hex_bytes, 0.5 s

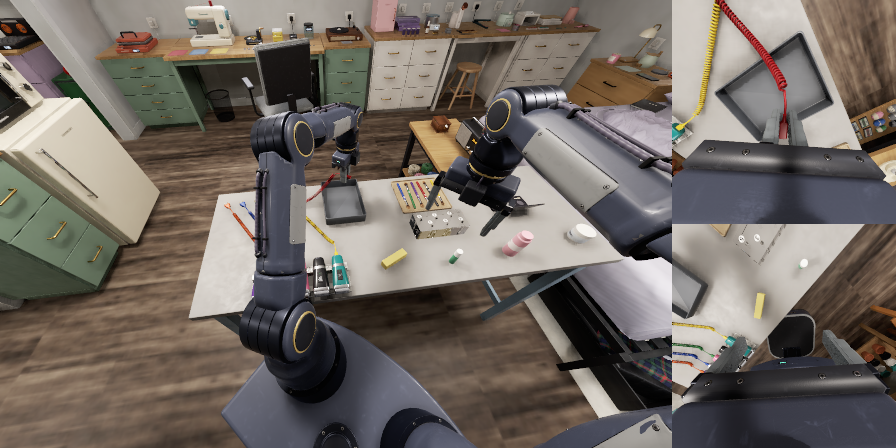R 261 382 318, 0 100 0, 80 0 -60, 110. L 32 555 645, -1 100 -1, 48 1 88, 11. Camera 1478, 0 79 61, 100 0 0

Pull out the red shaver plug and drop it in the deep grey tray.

8008018008008008000007608F4B89803808585ECD
